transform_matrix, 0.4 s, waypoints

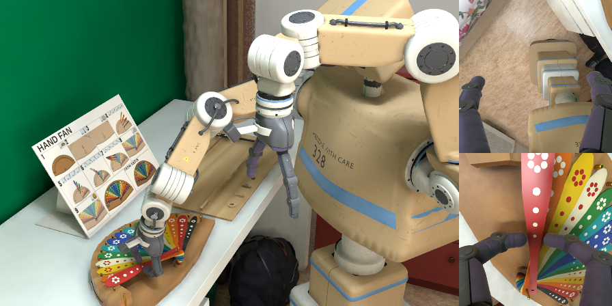R 511 -207 780, 12 -32 -94, 25 -91 34, 19, tips 0 -18 130, 0 17 131. L 373 169 1168, 0 0 -100, 0 -100 0, 126, tips 0 75 146, 0 -74 147. Base. Camera 815 900 1678, -39 -80 -46, -90 44 0
right matrix: 0.961 0.252 0.117 0.511 0.276 -0.907 -0.318 -0.207 0.026 0.338 -0.941 0.780; gripper: 0.019; thumb: 0.000 -0.018 0.130; index: 0.000 0.017 0.131
left matrix: 1.000 0.000 -0.002 0.373 0.000 -1.000 0.000 0.169 -0.002 0.000 -1.000 1.168; gripper: 0.126; thumb: 0.000 0.075 0.146; index: 0.000 -0.074 0.147
base: 0.000 0.000 0.000

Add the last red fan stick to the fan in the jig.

right matrix: 0.961 0.251 0.118 0.511 0.276 -0.907 -0.318 -0.209 0.027 0.338 -0.941 0.776; gripper: 0.018
left matrix: 1.000 0.000 -0.002 0.373 0.000 -1.000 0.001 0.169 -0.002 -0.001 -1.000 1.168
